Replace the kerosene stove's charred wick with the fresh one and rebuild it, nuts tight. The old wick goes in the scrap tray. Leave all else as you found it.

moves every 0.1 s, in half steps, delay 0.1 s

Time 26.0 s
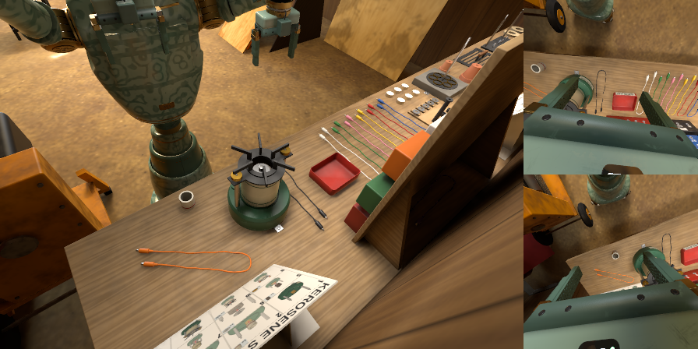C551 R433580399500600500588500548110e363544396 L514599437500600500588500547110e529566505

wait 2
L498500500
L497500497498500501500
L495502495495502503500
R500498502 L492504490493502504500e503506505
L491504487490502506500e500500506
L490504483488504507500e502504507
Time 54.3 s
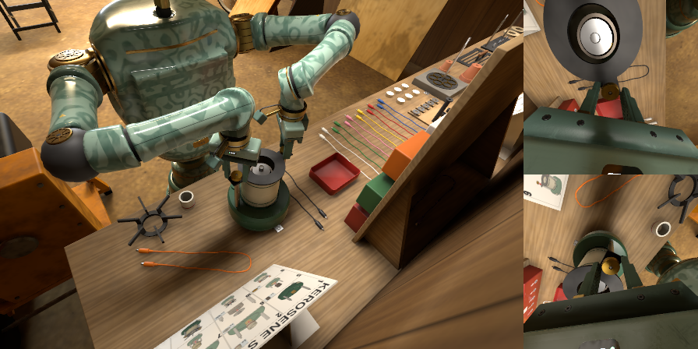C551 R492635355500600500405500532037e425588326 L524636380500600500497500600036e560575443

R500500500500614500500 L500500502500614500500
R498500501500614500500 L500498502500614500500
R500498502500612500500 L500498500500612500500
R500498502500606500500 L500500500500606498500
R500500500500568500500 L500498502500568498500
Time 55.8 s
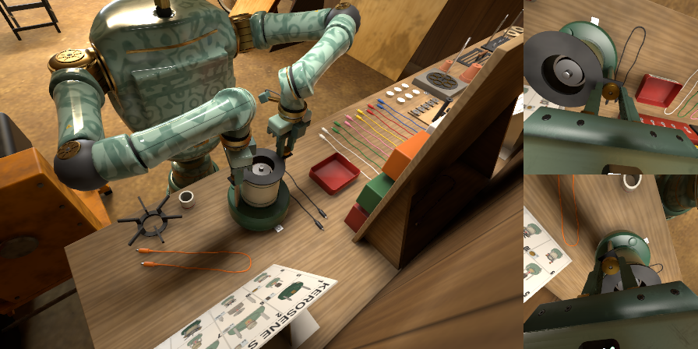C551 R492635355500600500458500591028e426593326 L524635380500600500571500571029e559572443

R498498500498386500500 L500500502500386502500
R498498500498386500500e500478502 L500500502500386502500
R498498500498388500500 L500500502500388502500
R498498500498386500500 L500500502498386500500
R498498500498384500500 L500500502498384500500e506524500
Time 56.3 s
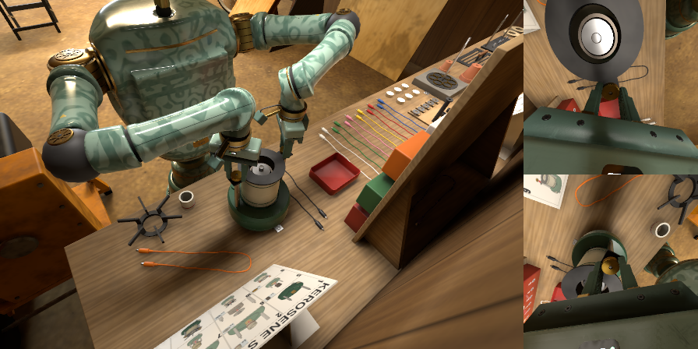C551 R492635355500600501400500509028e425586326 L524635379500600500475500597029e560575442

R500498500498386500500 L500500502498386500500
R500498500500388500500 L500500502498388501500
R500498500500386500500 L500500502498386501500
R500498500499386498500 L500500502500386500500
R500498500499386498500 L500500502500388500500
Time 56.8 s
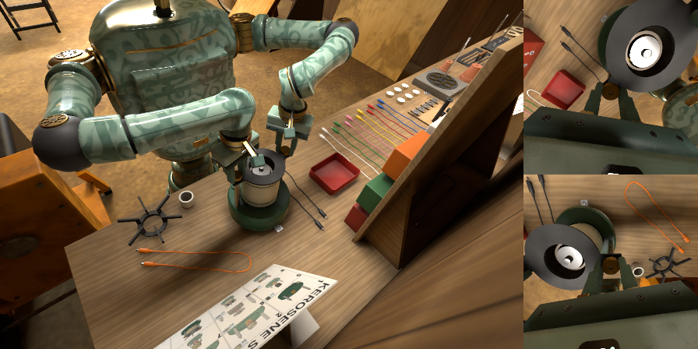C551 R492635355499600500442500418028e425580327 L524635379500600500403500526029e561581442

R500498500500386500500 L499500504500386500500
R500498500500386500500 L497500503500386500500
R500498500500386500500 L497500503500386502500
R500498500500386500500 L497500503500386502500
R500498500500386498500 L498500501500384502500
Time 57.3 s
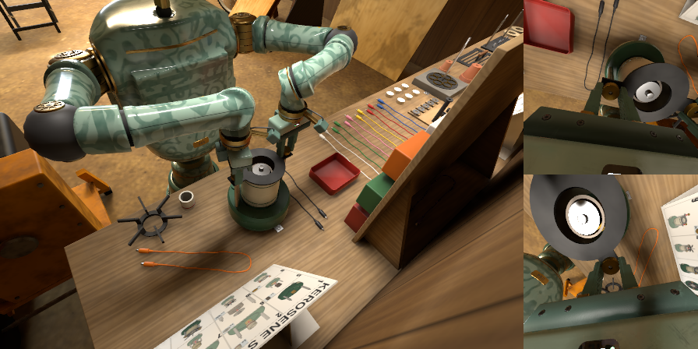C551 R492635355499600500541500409028e425575328 L524635379500600500428500430028e562585441

R500498500500386498500 L498500501500386502500
R500498500500386500500 L498500501500388502500
R500498500498384500500 L498500501498386501500
R500498500498388500500e500494502 L498500501498388501500
R500498500498388500500 L498500501498386501500
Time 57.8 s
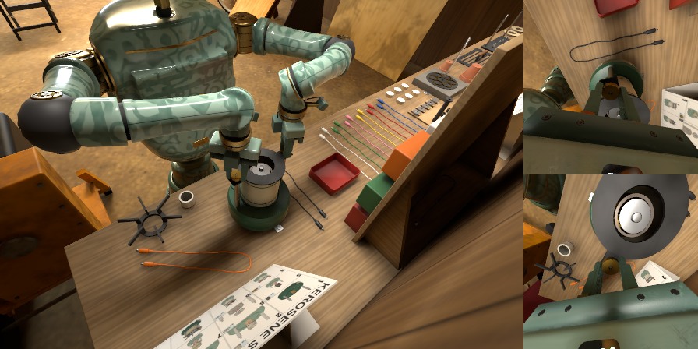C551 R492635355500600500600500491028e424571329 L524635380500600501525501403028e562591440

R500498500500386500500 L498500501498386501500
R500498500500386500500 L498500501498386501500e495536495
R500498500500394498500 L498500500498394501500
R500498500500432498500 L498500500498432500500
R500498500500474500510 L498500500500476500510
